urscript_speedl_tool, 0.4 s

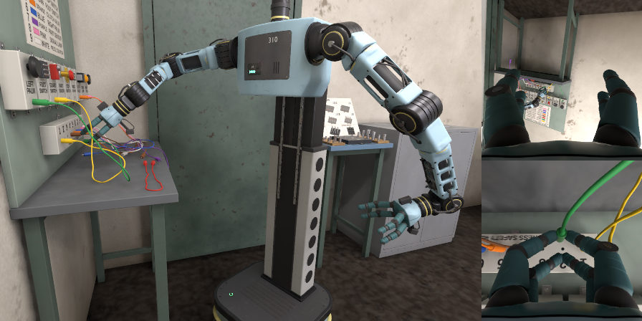R -524 156 943, -72 64 -25, 33 0 -94, 8, tips 19 -12 129, 19 11 129, -19 6 127, -19 -4 126. L 415 377 777, -92 39 3, 2 12 -99, 112, tips 19 66 131, 19 -66 131, -19 -66 131, -19 66 131. Base. Camera 1101, 1 24 97, 100 -2 0

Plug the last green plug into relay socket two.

speedl(in_tool([-0.006, 0.000, 0.007, 0.00, 0.00, 0.00]), a=5) # right
rq_move(255) # right
set_thumb([0.002, -0.012, 0.010]) # right
set_index([0.000, 0.018, 0.016]) # right
set_middle([0.000, 0.017, 0.015]) # right
set_ring([0.000, -0.017, 0.015]) # right
speedl(in_tool([0.000, 0.000, 0.000, 0.00, 0.00, 0.00]), a=5) # left
rq_move(0) # left
set_thumb([0.000, 0.000, 0.000]) # left
set_index([0.000, 0.000, 0.000]) # left
set_middle([0.000, 0.000, 0.000]) # left
set_ring([0.000, 0.000, 0.000]) # left
set_base([0.000, 0.000, 0.000])
